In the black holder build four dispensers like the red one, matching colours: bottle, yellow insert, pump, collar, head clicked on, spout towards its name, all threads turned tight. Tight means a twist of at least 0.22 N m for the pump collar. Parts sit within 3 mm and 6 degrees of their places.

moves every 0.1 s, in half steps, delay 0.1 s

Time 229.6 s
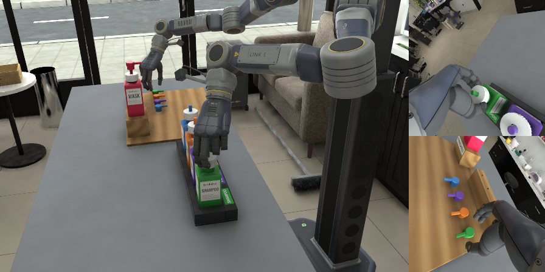C528 R440641639500600500448500415053t515513624i524581625m506581625r490540566l478539559e524578647 L496616446500600501536499593034t516479624i524431625m506429625r490460563l479460557e565554419

L504502498500608500500r500500497l500500498e603458477
L504502498502600502500
Re496500498 L504502498502588500500t499481495r500499497l500500498e558446495
L504504498502580500500
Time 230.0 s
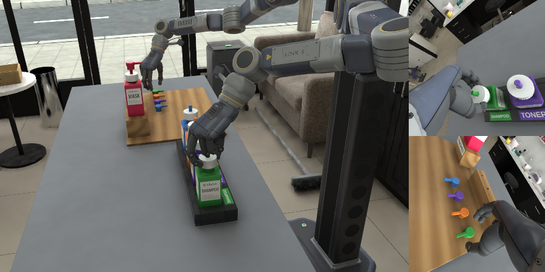C528 R440640639500600500448500415053t515513624i524581625m506581625r490540566l478539559e524578646 L496616446501600500591499542034t516479624i524430626m506429625r490460560l479460554e585545415

R502498498 L504502498502568500500r500499498l500499498
L504502496500556502500e496454506
L502502496500550502500
L502502496500548500500r500499499l500499499e510536496
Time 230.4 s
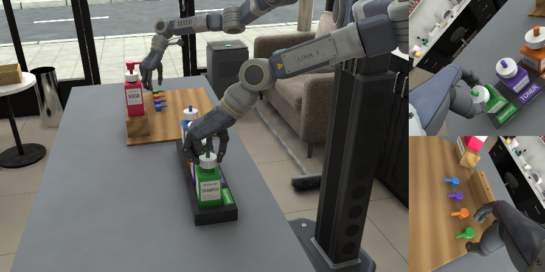C528 R440640639500600500448500415053t515513624i524581625m506581625r490540566l478539559e524578646 L496616446500600500600500491034t516479624i524431626m506429625r490459557l478460552e588533415

L502502496500552498500
L502502496502562498500
L502502498502568500500r499498499
L502502500502576500500e462560504
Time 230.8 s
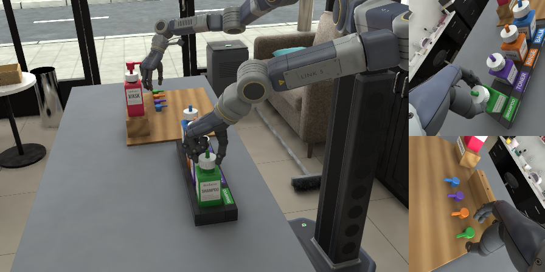C528 R440640639500600500448500415053t515513624i524581625m506581625r490540566l478539559e524578647 L496616446500600499588500452034t516479624i524431626m506429625r490458556l478459551e591544415

L502502500500592498500
L502502500500604498500e407528512
L502502500500610498500
L502502498500610500500e387496525
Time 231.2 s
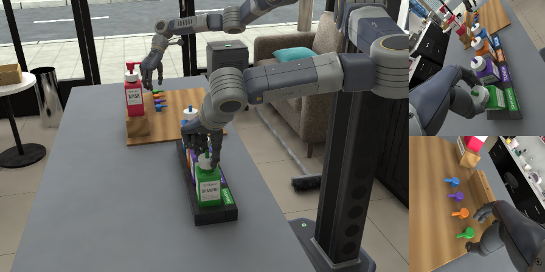C528 R440640639500600500448500415053t515513624i524581625m506581625r490540566l478539559e524578646 L496616446500600500540500408034t516479624i524431626m506429625r490457556l478458551e579554416

L502502500500610498500
L502502500500592498500
L500500500500552498500
L502500498
